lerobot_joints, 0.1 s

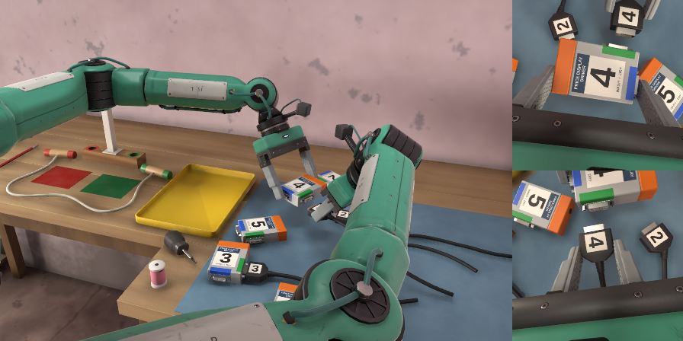R joints 80 -3 -73 46 -78 78 -64, 694 166 70, -19 56 -81, 95 32 0, 39. L joints 84 54 -86 85 -69 63 -47, 686 274 73, 17 -54 -82, -95 -31 1, 96. Torso joints 525. Camera 270 -464 544, 35 81 -46, 92 -40 0
{"right_j1.pos": 79.5, "right_j2.pos": -3.2, "right_j3.pos": -73.2, "right_j4.pos": 46.2, "right_j5.pos": -77.9, "right_j6.pos": 77.8, "right_j7.pos": -64.2, "right_grip.pos": 35, "left_j1.pos": 84.0, "left_j2.pos": 53.8, "left_j3.pos": -86.3, "left_j4.pos": 85.5, "left_j5.pos": -69.0, "left_j6.pos": 63.4, "left_j7.pos": -46.7, "left_grip.pos": 88, "t1.pos": 525.4}

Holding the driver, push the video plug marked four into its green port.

{"right_j1.pos": 79.3, "right_j2.pos": -5.6, "right_j3.pos": -74.8, "right_j4.pos": 47.4, "right_j5.pos": -80.8, "right_j6.pos": 71.4, "right_j7.pos": -53.8, "right_grip.pos": 25, "left_j1.pos": 82.8, "left_j2.pos": 53.7, "left_j3.pos": -84.5, "left_j4.pos": 77.7, "left_j5.pos": -64.9, "left_j6.pos": 70.2, "left_j7.pos": -60.8, "left_grip.pos": 77, "t1.pos": 525.3}
